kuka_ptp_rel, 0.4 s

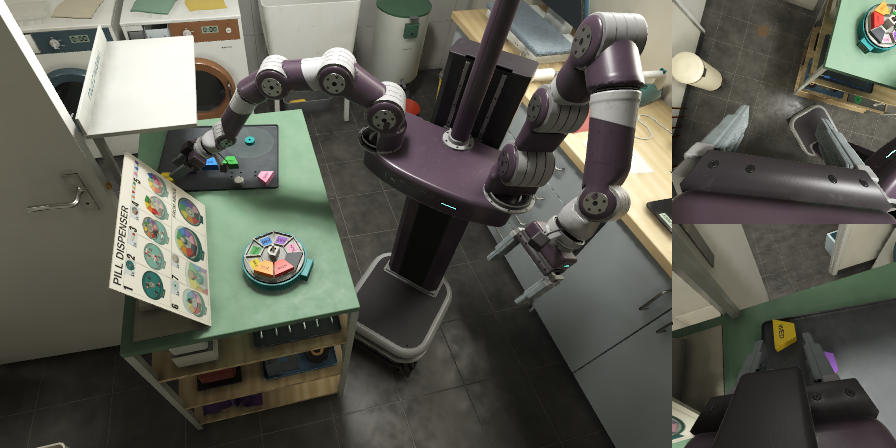R joints 65 57 32 58 -28 -22 18, 366 -752 63, 49 -63 -61, -79 -61 0, 52. L joints 32 2 -2 135 37 43 82, 350 258 308, 33 -28 -90, -64 -77 1, 94. Torso joints 795. Base. Camera 912 165 1009, -54 -30 -79, -54 84 4

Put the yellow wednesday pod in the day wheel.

R: PTP_REL {A1 -0.80, A2 8.94, A3 -8.46, A4 -6.14, A5 -6.49, A6 5.11, A7 7.57}
L: PTP_REL {A1 -0.07, A2 -0.02, A3 -0.01, A4 0.01, A5 -0.02, A6 -0.03, A7 0.08}
